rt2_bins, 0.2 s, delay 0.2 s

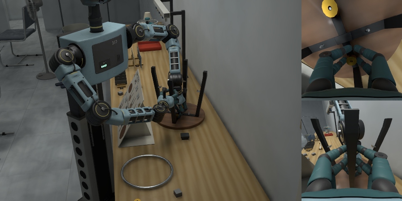R 300 249 219, -31 95 0, 95 31 1, 15, tips 19 -15 131, 19 16 130, -19 16 130, -19 -16 130. L 274 347 45, 0 9 -100, 100 -2 0, 2, tips 19 11 129, 19 -7 127, -19 -19 131, -19 18 131. Base. Camera 1266 -1073 1025, -57 68 -46, 78 62 -5

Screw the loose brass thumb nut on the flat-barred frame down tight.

0 128 128 128 128 128 128 254 128 128 128 128 128 128 128 128 128 128 128 128 128 128 128 130 128 129 204 128 131 129 128 124 129 128 125 128 128 132 129 128 128 128
